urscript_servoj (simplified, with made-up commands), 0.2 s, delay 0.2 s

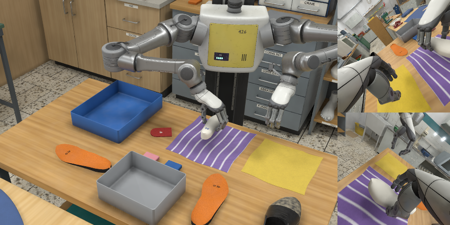R joints 69 60 -64 129 74 -57 23, 557 -76 99, 0 0 -100, 46 89 0, 51, tips 13 17 134, 25 85 135, 7 84 136, -11 83 131. L joints 90 70 -79 112 -102 55 -138, 585 150 144, 1 0 -100, -90 44 0, 36, tips 14 -25 134, 25 -76 135, 6 -77 135, -11 -78 131. Torso joints 661. Base. Camera 1933 -122 1051, -83 -8 -55, -9 100 0
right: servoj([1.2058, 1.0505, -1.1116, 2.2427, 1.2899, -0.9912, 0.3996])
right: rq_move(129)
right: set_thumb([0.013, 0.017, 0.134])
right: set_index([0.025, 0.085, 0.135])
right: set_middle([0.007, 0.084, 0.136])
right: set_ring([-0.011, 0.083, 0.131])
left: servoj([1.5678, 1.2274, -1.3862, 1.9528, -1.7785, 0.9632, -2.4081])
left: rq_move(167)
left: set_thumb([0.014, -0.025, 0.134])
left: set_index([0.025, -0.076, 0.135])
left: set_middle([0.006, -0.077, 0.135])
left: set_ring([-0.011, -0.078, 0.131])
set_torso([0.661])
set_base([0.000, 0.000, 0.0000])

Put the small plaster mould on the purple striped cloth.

right: servoj([1.0807, 0.9947, -1.1728, 2.2113, 1.1119, -0.9353, 0.3993])
right: rq_move(164)
right: set_thumb([0.014, 0.040, 0.130])
right: set_index([0.025, 0.072, 0.133])
right: set_middle([0.006, 0.077, 0.133])
right: set_ring([-0.011, 0.080, 0.131])
left: servoj([1.5668, 1.2284, -1.3861, 1.9543, -1.7786, 0.9621, -2.4078])
left: rq_move(166)
left: set_thumb([0.014, -0.024, 0.134])
left: set_ring([-0.011, -0.077, 0.131])
set_base([0.000, 0.000, 0.0002])
